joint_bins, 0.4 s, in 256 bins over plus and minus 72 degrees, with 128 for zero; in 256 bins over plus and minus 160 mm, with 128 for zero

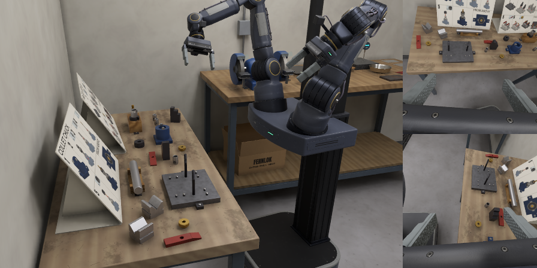R joints -13 4 -18 104 32 66 66, 420 -147 1200, 18 72 -67, 97 -2 24, 110. L joints 30 -40 -6 118 23 69 120, 268 311 1263, 67 -29 -68, -30 -95 12, 110. Torso joints 581. Base. Camera 970 1263 1542, -34 -85 -40, -93 37 0

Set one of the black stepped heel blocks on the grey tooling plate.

128 128 128 128 128 128 128 255 128 128 128 128 128 128 128 255 128 157 210 110
